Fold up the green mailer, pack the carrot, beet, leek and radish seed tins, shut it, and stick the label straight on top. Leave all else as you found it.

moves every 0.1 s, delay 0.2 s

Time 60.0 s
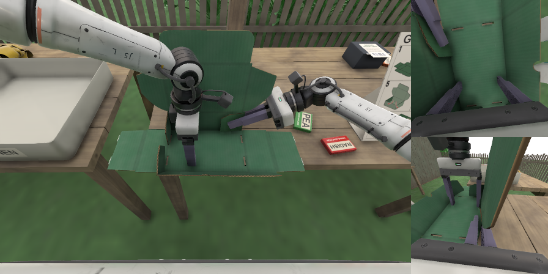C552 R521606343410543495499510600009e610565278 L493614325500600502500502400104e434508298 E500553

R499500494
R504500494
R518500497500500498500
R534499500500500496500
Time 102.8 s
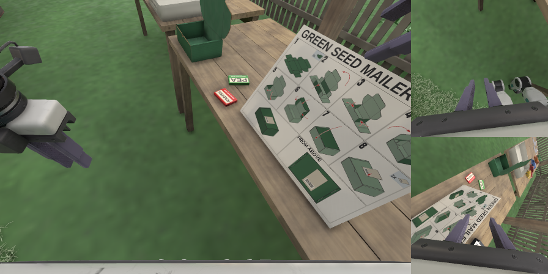C552 R575533326500576564534440572060e634520255 L433587296500600509600500500028e371516248 E500553

R500500501
L500500499500499500500
hold
hold
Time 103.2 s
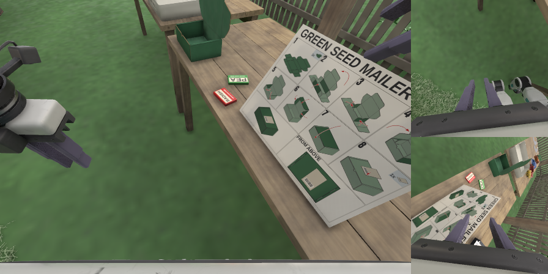C552 R575533327500577564534440572060e633519256 L433586296500600509600500500028e371516248 E500553

hold
E490497
E467491
E436482
E403474
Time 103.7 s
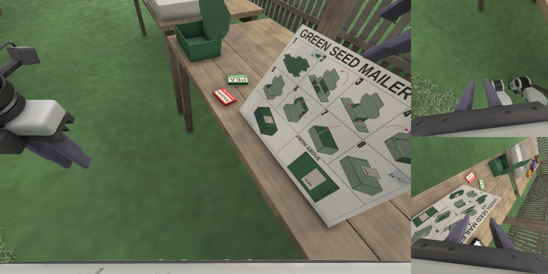C552 R573533328498577564533440573060e633520258 L431587294500600509600500503028e371516245 E499552

E377467
E359463
E353461
E359462
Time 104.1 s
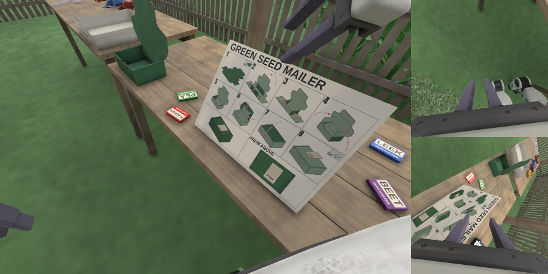C545 R526535346472577558500440580060e609522308 L411589257496600508590500543028e376518187 E474546

E376467
E404474
E439484
hold
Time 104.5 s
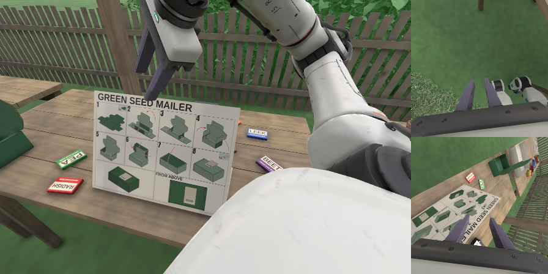C536 R455539337444577532455440566060e546526352 L411593199492600504550500587028e421522121 E440537

hold
hold
hold
hold
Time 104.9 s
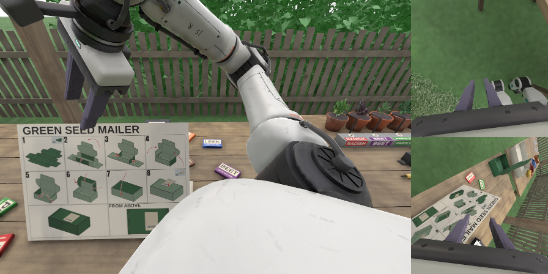C534 R439540328440577523445440558060e526527357 L416594185492600503536500593028e438523109 E431534

hold
R508503520500499494500
R517507541501498488500
R520509549501498486500
R520509549501498485500
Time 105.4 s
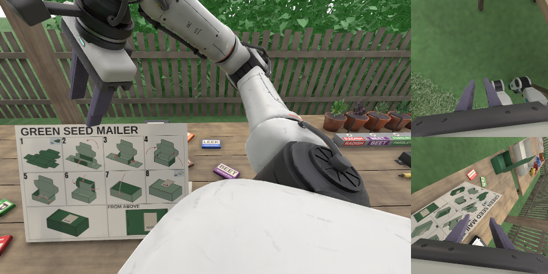C534 R442541337447582523439445557060e529528357 L416594185492600503536500593028e439523109 E431534

R520508548501498485500
R520508548501498485500
R520508548502498485500
R520508548502498486500
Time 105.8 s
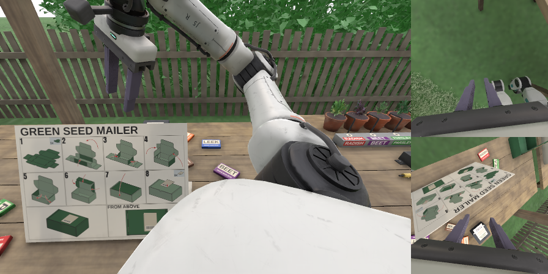C534 R452546361468592521425461554060e532530357 L416594184492600503536500593028e438523109 E431534

R520508548502498486500e498493499
R520509549502498485500e497487498
R519508549502498485500e494484497
R519508549502498485500e490486497
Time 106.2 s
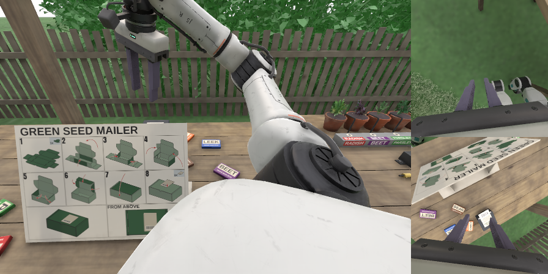C534 R460549379485597522417476551060e530527357 L416594184492600503536500593028e438523109 E431534

R519511548502498486500
R518517545502498488505
R516526540503498490500
R514534535503498492509
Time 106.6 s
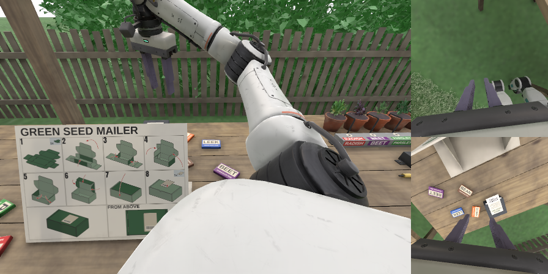C534 R468555400505597522412494548060e525524356 L416594184492600503536500593028e438523109 E431534

R511541527502499495500
R508545520501500498514
R507548516
R507549513501500500505
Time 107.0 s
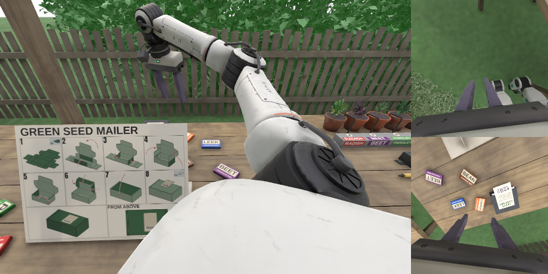C534 R474575413513596524411500546074e525529357 L416594184492600503536500593028e438523109 E431534

R506549512
R506548512500500500505
R507548513
R506545512
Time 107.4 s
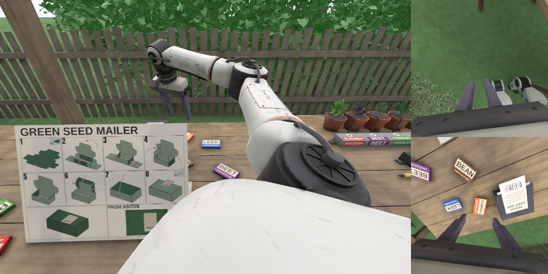C534 R477597418514596524411501546084e528536358 L416594184492600503536500593028e438523109 E431534

R503528507
hold
hold
hold
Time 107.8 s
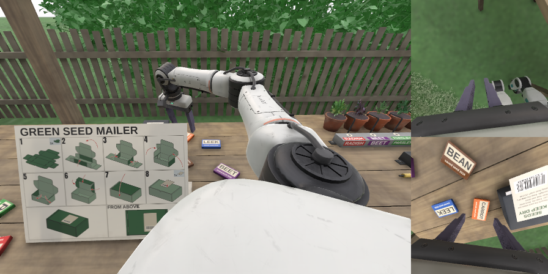C534 R478607421513596524411501546084e528539358 L416594184492600503536500593028e438523109 E431534

hold
R500500500
R500510500
R500526500
R500533501e497506500
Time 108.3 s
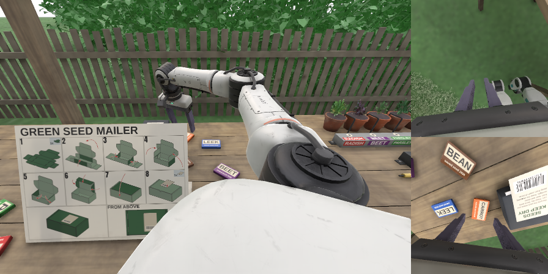C534 R478607421513596524411500546084e528540358 L416594185492600503536500593028e438523109 E431534

R500529501e497504500
R500518500
R500507500
hold
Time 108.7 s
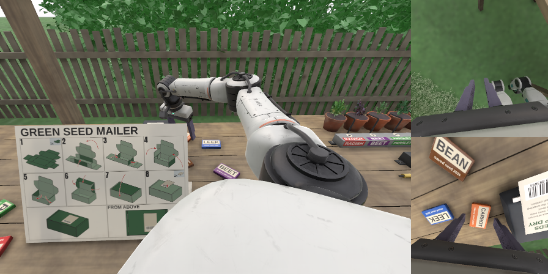C534 R478620421513596524411501546084e526542358 L416594184492600503536500593028e438523109 E431534

hold
R499500500500500501460
R500500500500500501460
R500500500500500500460
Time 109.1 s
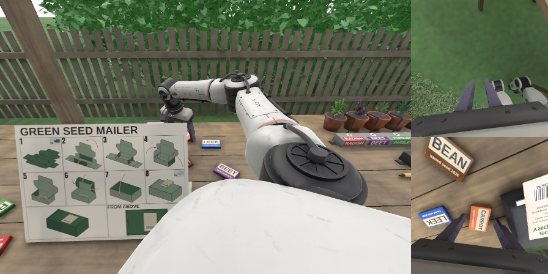C534 R478620421513596524411500546084e527542358 L416594185492600503536500593028e439523109 E431534

hold
R500500499500500500460
R500500499500500500490
R500500500500500500490
